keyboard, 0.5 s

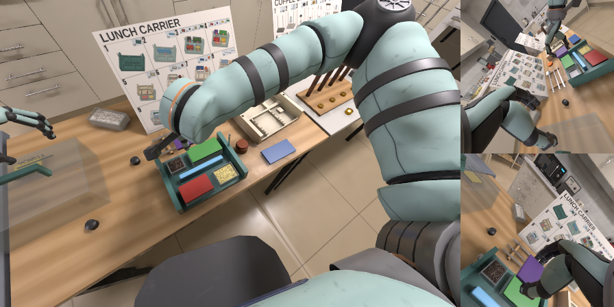R -99 359 250, 1 100 0, -51 1 86, 43, tips 13 11 104, 17 66 105, 3 67 105. L -362 296 176, 0 100 0, -53 0 -85, 57, tips 13 -4 105, 18 -74 105, 4 -74 105. Base. Camera 509, 6 86 51, 100 -6 0

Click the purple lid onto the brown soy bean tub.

R> a35 f71 s12 x15 L> x1
